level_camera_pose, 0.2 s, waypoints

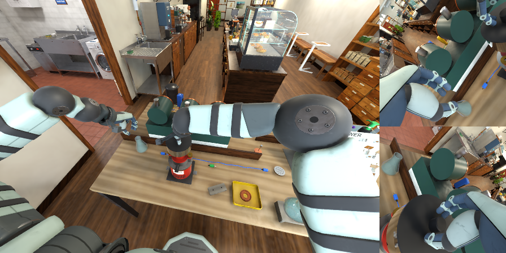R -53 448 370, 2 100 2, -26 -1 97, 37, tips 12 14 104, 20 63 105, 5 64 105, -8 34 51. L -253 404 379, 0 100 -1, -34 -1 -94, 20, tips 13 -23 104, 20 -55 105, 5 -55 105, -8 -34 55. Base. Head 10 45. Camera 1563, 0 71 71, 100 0 0
R487612343502600502474499597037t500500500i500500500m500500500r500500500 L437601345500600499466499406020t500500500i500500500m500500500r500500500 B500500500 E500500

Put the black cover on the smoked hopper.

R487612343502600502474499597039t500499500i500501500m500500501r500500503 Li499500500m500499500
